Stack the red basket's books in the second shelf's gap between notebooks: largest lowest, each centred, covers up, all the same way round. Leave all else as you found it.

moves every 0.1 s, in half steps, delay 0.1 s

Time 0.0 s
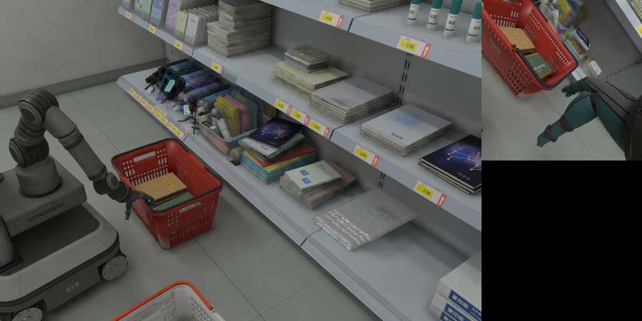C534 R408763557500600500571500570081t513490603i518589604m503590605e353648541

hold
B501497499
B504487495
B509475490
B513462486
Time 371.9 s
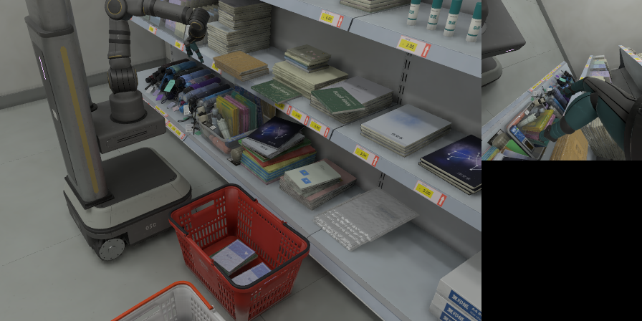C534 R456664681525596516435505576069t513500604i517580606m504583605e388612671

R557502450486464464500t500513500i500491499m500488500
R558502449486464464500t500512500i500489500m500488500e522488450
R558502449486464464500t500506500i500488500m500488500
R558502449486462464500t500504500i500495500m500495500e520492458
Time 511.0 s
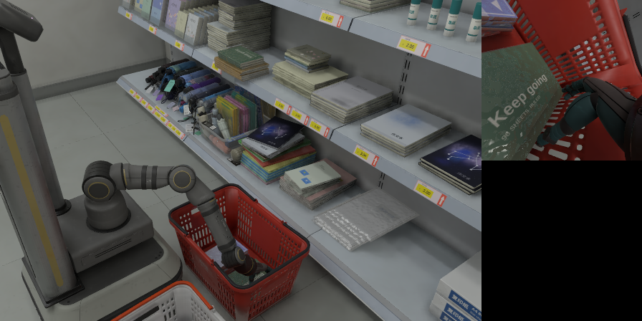C534 R520818521514598485577499564081t513489603i518589604m504586605e453713541

Rm500504500
Rt500504501i500497501m500498500
R492496509495484504500t500513502i500490501m500492500e499502513
R482494521490462508500t500517501i500486501m500487500
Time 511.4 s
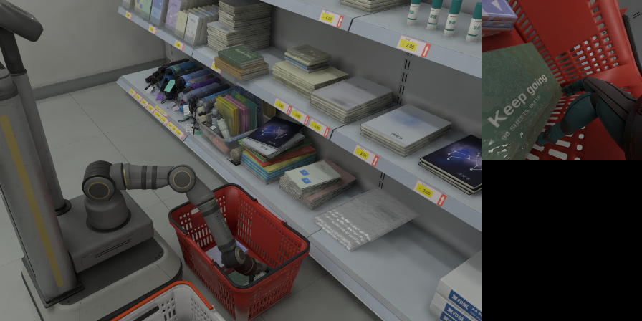C534 R520818522514598484576499565079t513493604i518585605m503586605e453713541

R473490535488440511500t500515501i500488500m500487500
R468488539484428514500t499510500i500490500m500488500
R464486541484424514500i500496500m500495500
R464486541483422515500t500503500i500496500m500495500
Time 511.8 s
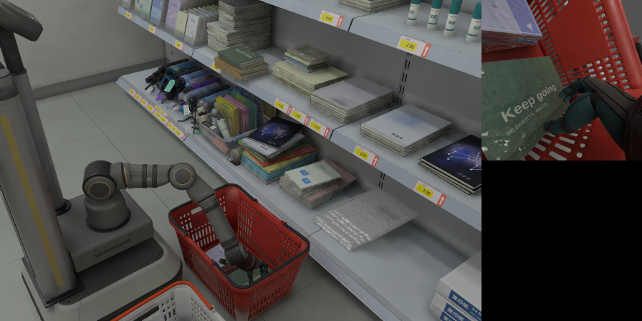C534 R515816527514597482549509587050t512509605i518571606m503571605e453713545

R464486541483422515500t500506500m500499500
R464488541483422515500t501500500i500499500
R464488541483422515500t500499500i500499500m500499500
R465488544483422515500
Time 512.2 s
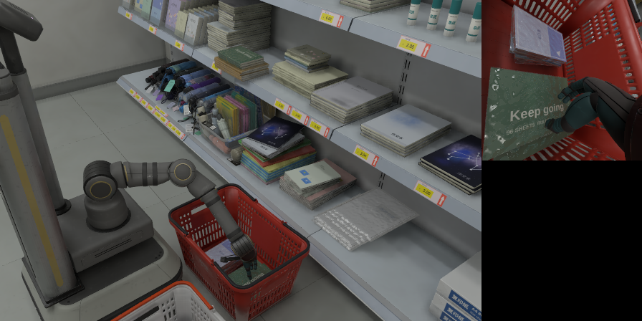C534 R509814534515596478502522598046t513511605i518569605m503570605e452714549

R464486541481422514500
R464486541481422514500
R464486541483422515500
R464488541483424515500
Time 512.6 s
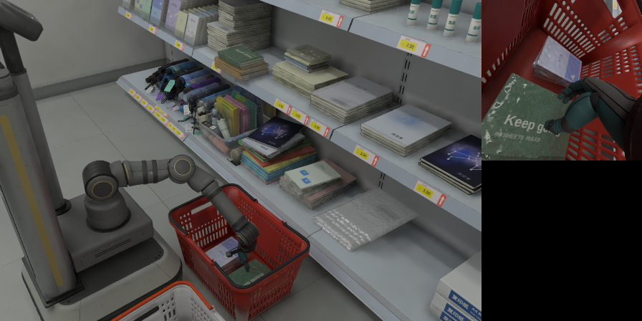C534 R503812541518595476460530587046t513510605i518569605m503569605e450714556

R472490532488440511500
R483494520
hold
hold
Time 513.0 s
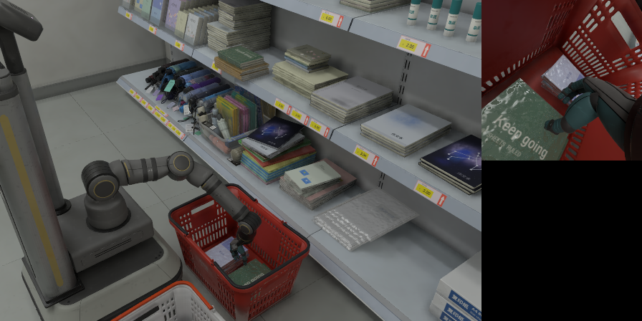C534 R500811544519595476442531575046t513510605i518569605m503569605e448715560

hold
R498520499500498500500
R497540498498498499500
R498560496495498497500
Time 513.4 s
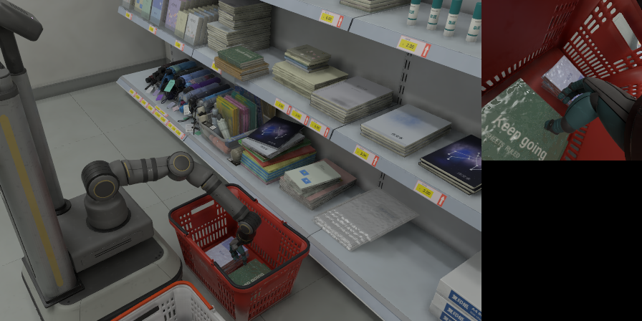C534 R500815544520595475441531574046t513510605i518569605m503569605e448716560

R498568496490498494500
R499564497483500486500
R500552500477500480500t500502500i500498500m500498500
R501538498470500476500t500505500i500497500
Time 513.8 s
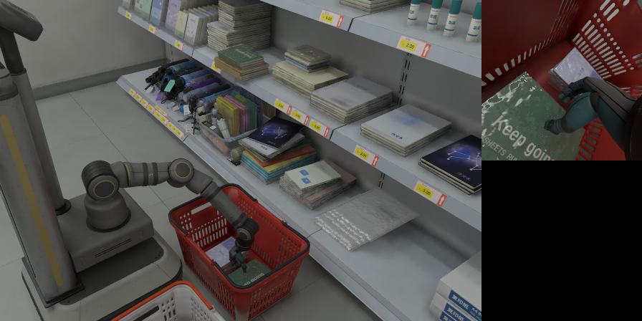C534 R500823543525592469443540572046t513510605i518568605m503569605e447722561

R502528497465500473500t500502500i500498500
R504518493462500471500t500501500
R506512490463500469500t500506499i500495499m500497499
R509508489463500469500t500502500i500498500m500498500
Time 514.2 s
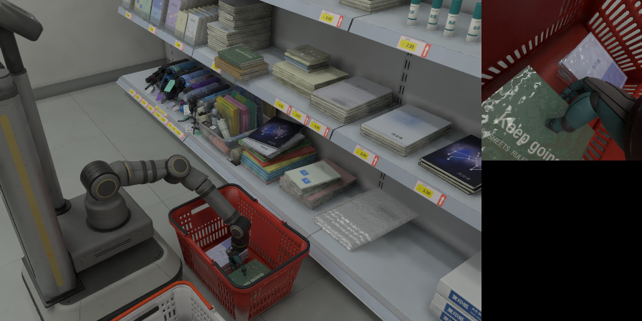C534 R501827542538579452450561562039t513514604i518565605m503567605e442724570

R509504489465500470500t500504500i500495500m500495500
R507496493470500476500t500504500i500496500
R501488498476498482500i500495500m500496500
R498484503483498486500t500504500i500495500m500496500
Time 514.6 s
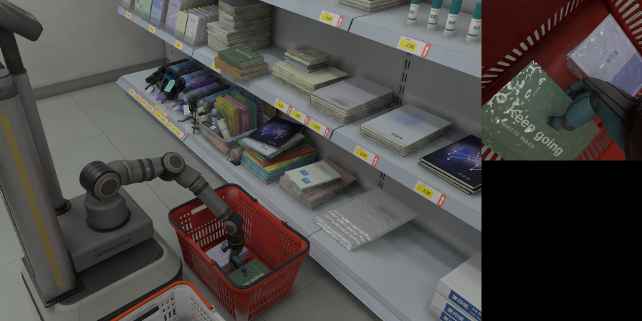C534 R502826540548564440460577550029t513519604i518560605m503562605e436726577

R497480505488500490500t500503500i500496500m500496500
R498478503489500491500t500504500i500501500m500496500
R498476503489500491500t500504500m500496500
R499476502489500491500t500504500m500496500
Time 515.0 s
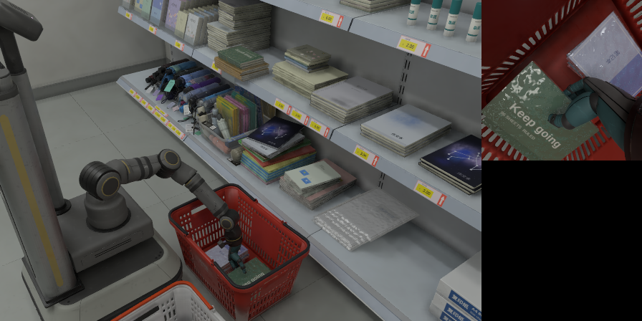C534 R502823541552556436465583543022t513523604i518560605m504557605e432726581

R499478502489500491500t500504500m500496500
R500484500t500502500i500499500m500499500
Rt500504498i500495499m500499499
Rt501511496i500491498m500496498
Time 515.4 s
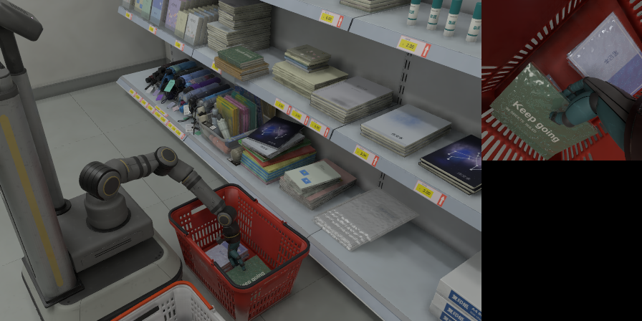C534 R502820541554552434468586540018t513527604i518558605m503556605e429725583

R500498500t501511496i500492498
Rt501512495i499491497m500495498
Rt501511496i499492497m500495498
Rt501509496
Rt501511496i500491497m500494498
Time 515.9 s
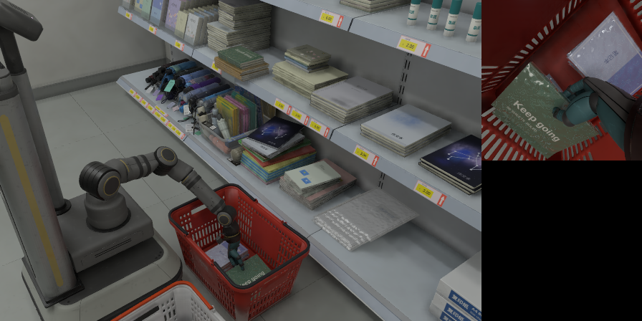C534 R502820541554551433468586540005t514535602i517552604m503553604e429725584

hold
Ri500490497
Rt501512496m501493498
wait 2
Rt501513494i500489496m500492497
R500496500
R501486498498500499500
R503470495497500498500
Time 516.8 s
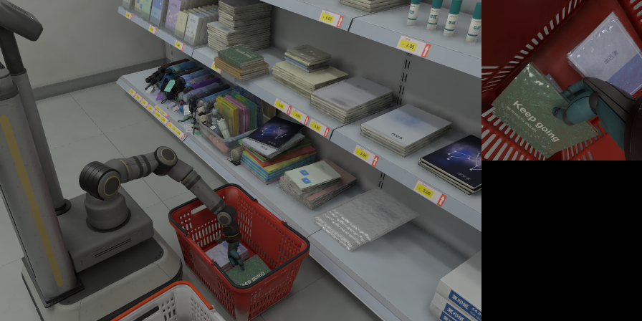C534 R502819541554551433468586540005t514534602i518552604m504552605e429725584

R504454493495500497500
R505440492495500497500
R504422493
R502404497t501515494i499491498m500494498
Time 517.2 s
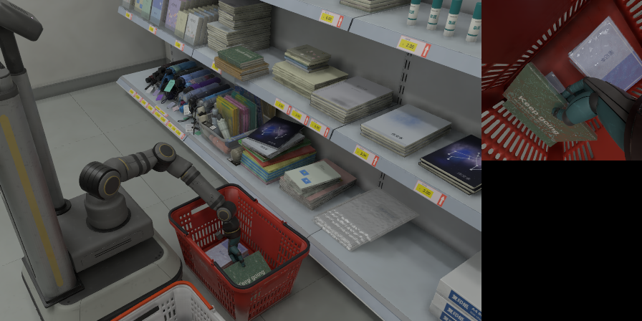C534 R503809539555549432469587538005t514533603i518551604m504551604e428720586

R497388501498502499500
R490372505497502498500
R483358508495502497500t501518493i499490497m500494498e445426534
R476344511493502496500
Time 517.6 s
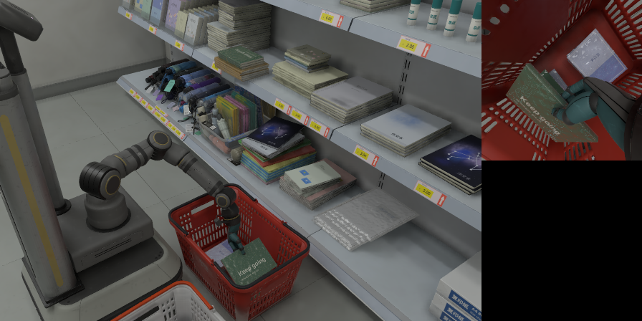C534 R502792540555547431471588537005t514533603i517551605m503550605e423709590

R472334513493500496500
R469330518493496496500
R467328522493490496500
R466330528493482496500
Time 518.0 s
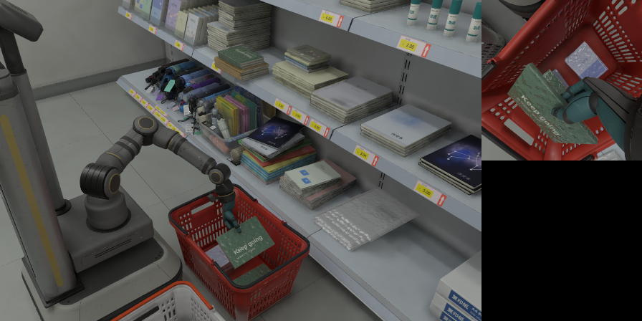C534 R497762543559543432472590533005t514534604i517551605m503550605e411696594

R465330532495472497500
R463332538497464498500
R461334542497454498500
R460336548498448499500
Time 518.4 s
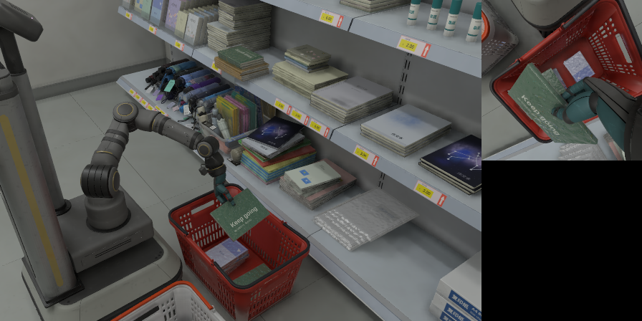C534 R491736550572542445467591526005t514534604i517551605m503550605e396682593

R462338552498442499500
R463338554497436501500
R463338554497434501500
R463338557499432502500
